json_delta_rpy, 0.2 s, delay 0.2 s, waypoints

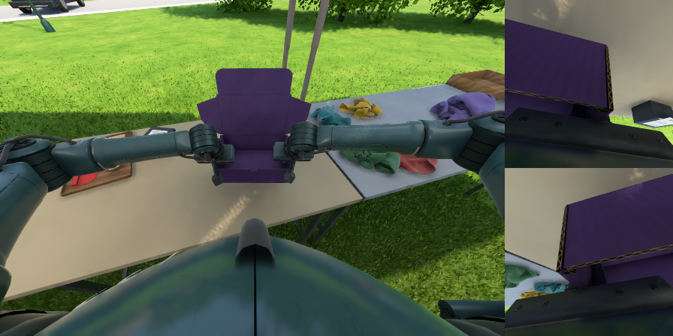R 524 -115 122, 50 0 -86, 1 100 0, 9. L 515 115 118, 49 0 -87, 0 100 0, 9. Base. Head 1 49. Camera 108 1 551, 66 1 -75, 1 -100 0

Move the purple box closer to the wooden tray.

{"right": {"position": {"x": 0.5, "y": -3.0, "z": 0.0}, "rotation": {"roll": -0.2, "pitch": 0.2, "yaw": -1.0}, "grip": 0.07}, "left": {"position": {"x": -1.4, "y": 1.9, "z": 0.5}, "rotation": {"roll": 0.2, "pitch": -0.3, "yaw": -0.5}, "grip": 0.06}, "base": {"forward": -2.8, "left": 69.6, "turn_left": -5.4}, "head": {"pan": 0.5, "tilt": -0.1}}
